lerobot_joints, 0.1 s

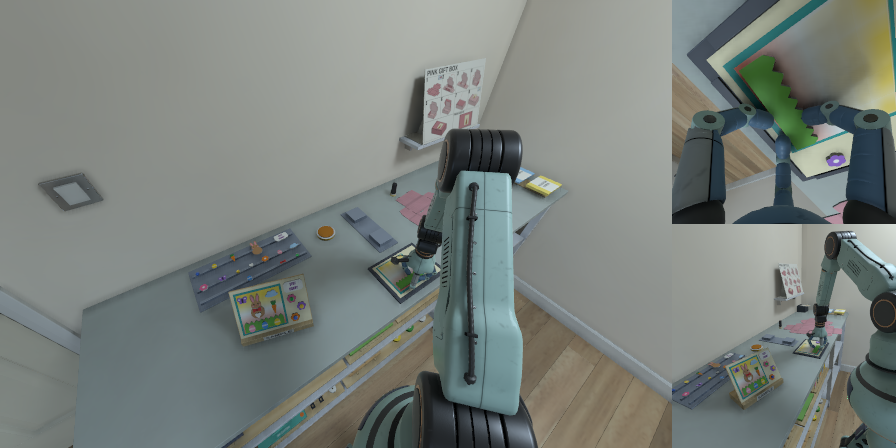R joints 47 47 107 9 23 5, 309 -358 12, -1 0 -100, 49 -87 0, 31, tips 0 -21 132, 26 15 133, -17 9 132. Torso joints 312. Base. Camera 38 164 769, 60 -41 -68, -56 -83 0
{"j1.pos": 47.4, "j2.pos": 47.2, "j3.pos": 106.7, "j4.pos": 9.0, "j5.pos": 23.2, "j6.pos": 4.8, "grip.pos": 22, "thumb_x.pos": 0.0, "thumb_y.pos": -21.1, "thumb_z.pos": 132.0, "index_x.pos": 25.8, "index_y.pos": 14.9, "index_z.pos": 132.9, "middle_x.pos": -17.3, "middle_y.pos": 8.7, "middle_z.pos": 131.9, "t1.pos": 311.5, "forward.pos": 0.0, "left.pos": 0.0, "turn_left.pos": 0.0}

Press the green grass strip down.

{"j1.pos": 47.4, "j2.pos": 47.3, "j3.pos": 106.7, "j4.pos": 9.0, "j5.pos": 23.2, "j6.pos": 4.8, "grip.pos": 19, "thumb_x.pos": 0.0, "thumb_y.pos": -20.1, "thumb_z.pos": 131.3, "index_x.pos": 23.8, "index_y.pos": 12.9, "index_z.pos": 131.9, "middle_x.pos": -15.6, "middle_y.pos": 10.4, "middle_z.pos": 131.6, "t1.pos": 311.5, "forward.pos": 0.0, "left.pos": -0.1, "turn_left.pos": 0.0}
